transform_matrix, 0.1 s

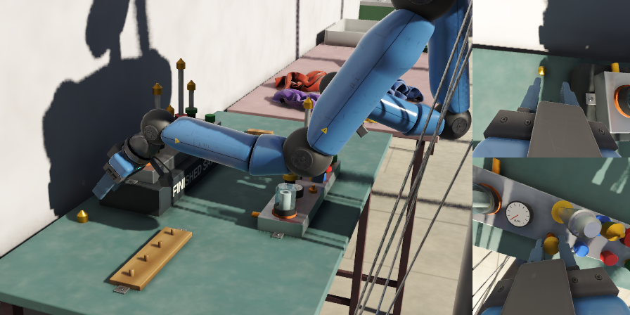R 301 -91 81, 12 7 -99, 49 -87 0, 30. L 719 198 86, 64 -7 -76, -10 -99 1, 41. Base. Camera 11 1322 655, 31 -88 -35, -94 -34 3
right matrix: 0.861 0.494 0.123 0.301 0.490 -0.869 0.065 -0.091 0.139 0.004 -0.990 0.081; gripper: 0.030
left matrix: 0.759 -0.105 0.642 0.719 -0.075 -0.994 -0.073 0.198 0.646 0.007 -0.763 0.086; gripper: 0.041
base: 0.000 0.000 0.000

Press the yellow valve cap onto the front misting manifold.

right matrix: 0.857 0.499 0.125 0.303 0.494 -0.866 0.071 -0.089 0.144 0.000 -0.990 0.078; gripper: 0.015
left matrix: 0.763 -0.018 0.646 0.760 -0.009 -1.000 -0.017 0.211 0.646 0.007 -0.763 0.066
